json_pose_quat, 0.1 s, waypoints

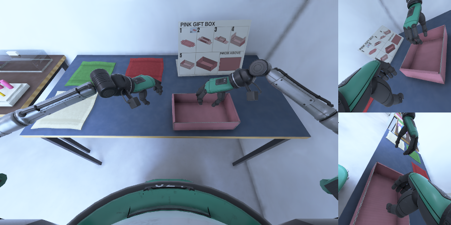R 452 -171 128, 1 5 -100, 25 97 5, 39, tips 15 19 124, 21 74 125, 4 74 125, -12 74 121, -27 77 110. L 462 65 155, 16 -17 -97, -69 68 -23, 51, tips 15 -14 124, 21 -80 125, 4 -80 125, -13 -80 122, -28 -82 109. Base. Head 0 52. Camera 103 -3 567, 56 0 -83, 0 -100 0
{"right": {"position": [0.452, -0.171, 0.128], "rotation": [0.001, 0.128, 0.991, 0.027], "gripper": 0.039, "thumb": [0.015, 0.019, 0.124], "index": [0.021, 0.074, 0.125], "middle": [0.004, 0.074, 0.125], "ring": [-0.012, 0.074, 0.121], "little": [-0.027, 0.077, 0.110]}, "left": {"position": [0.462, 0.065, 0.155], "rotation": [0.041, -0.383, 0.916, -0.109], "gripper": 0.051, "thumb": [0.015, -0.014, 0.124], "index": [0.021, -0.080, 0.125], "middle": [0.004, -0.080, 0.125], "ring": [-0.013, -0.080, 0.122], "little": [-0.028, -0.082, 0.109]}, "base": [0.000, 0.000, 0.000], "head": [-0.001, 0.906]}

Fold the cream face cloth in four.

{"right": {"position": [0.452, -0.169, 0.128], "rotation": [0.001, 0.126, 0.992, 0.026], "index": [0.021, 0.073, 0.125], "ring": [-0.013, 0.075, 0.122], "little": [-0.027, 0.077, 0.109]}, "left": {"position": [0.463, 0.066, 0.154], "rotation": [0.044, -0.382, 0.917, -0.110], "index": [0.022, -0.080, 0.126], "little": [-0.027, -0.082, 0.109]}, "base": [0.009, 0.158, 0.004], "head": [0.004, 0.907]}
